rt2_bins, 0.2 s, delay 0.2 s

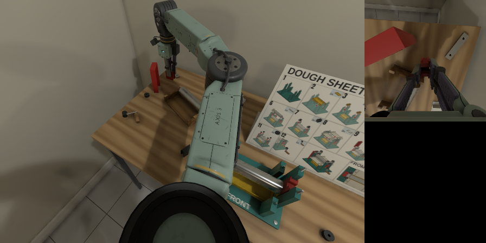R 889 78 892, 2 0 -100, 89 -45 2, 18. Base. Head 2 52. Camera 231 2 1340, 62 2 -79, 3 -100 0

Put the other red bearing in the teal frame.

0 102 111 148 127 129 98 235 128 128 128 128 128
